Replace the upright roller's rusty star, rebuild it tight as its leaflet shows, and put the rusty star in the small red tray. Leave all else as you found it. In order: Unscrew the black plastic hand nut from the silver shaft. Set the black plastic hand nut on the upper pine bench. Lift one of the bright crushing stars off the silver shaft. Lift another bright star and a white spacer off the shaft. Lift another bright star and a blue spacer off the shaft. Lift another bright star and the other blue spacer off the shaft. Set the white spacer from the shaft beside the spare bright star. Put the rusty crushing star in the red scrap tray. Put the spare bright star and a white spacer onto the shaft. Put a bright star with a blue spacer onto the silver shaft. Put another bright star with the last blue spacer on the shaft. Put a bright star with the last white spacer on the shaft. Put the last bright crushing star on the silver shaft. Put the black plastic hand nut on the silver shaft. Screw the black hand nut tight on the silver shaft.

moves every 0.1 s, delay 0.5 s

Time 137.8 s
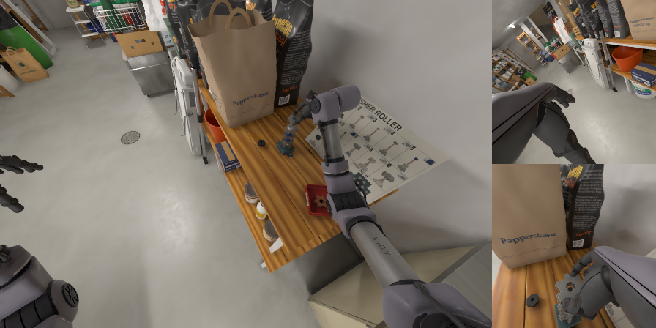C556 R553622384453588504523508597022t515522624i523572626m505545563r488543555l472540551e578624290 L364595289500600500538500408096t515512623i526395624m505394625r484394622l460398603e402610227

hold
R499500500t504521495i498478494
Rt501507499i499492499
Rt500499500i500501500
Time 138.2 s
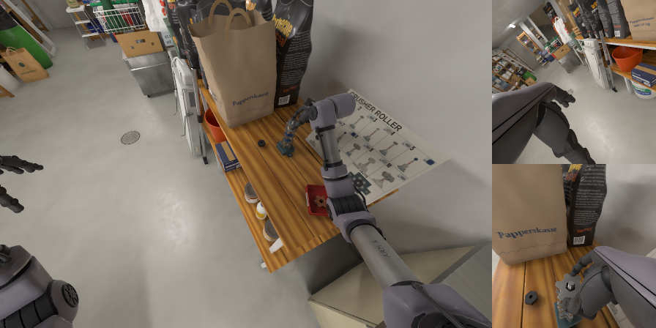C556 R553627384453588504522508597021t515522624i523573626m505545563r488543555l472540551e578626288 L364595289500600500538500408096t515512623i526395624m505394625r484394622l460398603e402610227

R500500499
hold
R500500500t501499500i500500499
Rt501497500i500502500
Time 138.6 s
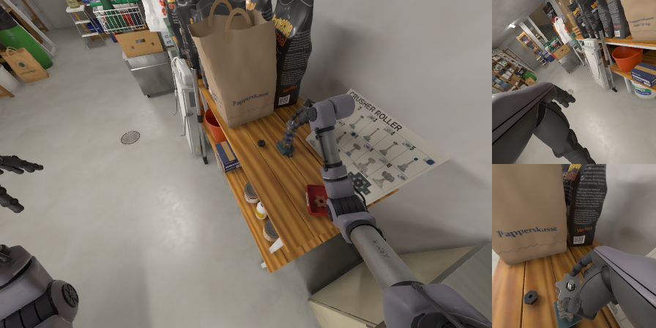C556 R553628385453588504522508597022t515522624i523573626m505545563r488543555l472540551e578626288 L364595289500600500538500408096t515512623i526395624m505394625r484394622l460398603e402610227

Rt500495500i500503500
Rt500496500i500503500
Rt500497500i500501500m500499503r500499503l500499502
Rt500499500i500498500m500499506r500497506l500499504
